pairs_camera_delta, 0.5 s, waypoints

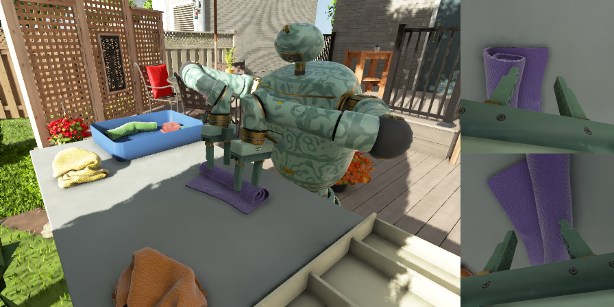R -36 30 835, -2 98 21, 66 -14 73, 64. L 44 82 722, -12 95 30, -77 10 -63, 53. Base. Camera 1232, 1 -92 -39

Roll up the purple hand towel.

R: position x=-26 y=-7 z=+27 rotation rx=+1.4 ry=-4.6 rz=+6.6 grip=-6 | L: position x=+0 y=-9 z=+25 rotation rx=-2.6 ry=+0.6 rz=+4.5 grip=+5 | base forward=+0 left=+0 turn_left=+0.0
